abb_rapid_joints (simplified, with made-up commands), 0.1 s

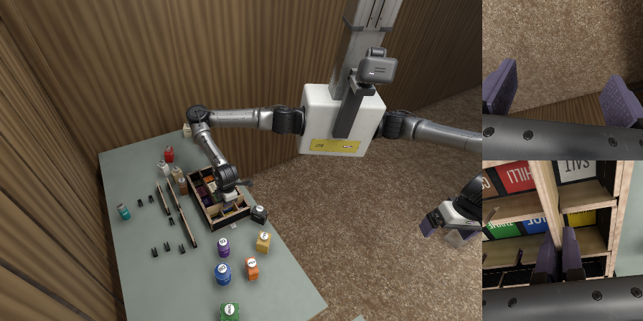R joints 107 96 -119 129 78 -82 93, 319 -457 79, 2 -3 -100, 85 53 0, 5. L joints 114 36 -97 89 110 -98 53, 552 192 334, 0 0 -100, 0 -100 0, 94. Torso joints 245. Camera 959 -348 961, -71 -5 -70, -8 100 0
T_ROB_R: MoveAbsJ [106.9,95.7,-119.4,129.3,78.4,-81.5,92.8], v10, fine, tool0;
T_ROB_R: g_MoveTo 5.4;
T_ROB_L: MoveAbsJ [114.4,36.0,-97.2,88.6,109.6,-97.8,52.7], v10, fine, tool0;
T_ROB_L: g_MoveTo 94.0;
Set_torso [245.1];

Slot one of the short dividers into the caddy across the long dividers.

T_ROB_R: MoveAbsJ [106.3,95.7,-120.0,129.6,78.2,-80.6,94.6], v30, fine, tool0;
T_ROB_R: g_MoveTo 0.0;
T_ROB_L: MoveAbsJ [114.5,36.1,-97.2,88.7,109.6,-97.8,52.7], v10, fine, tool0;
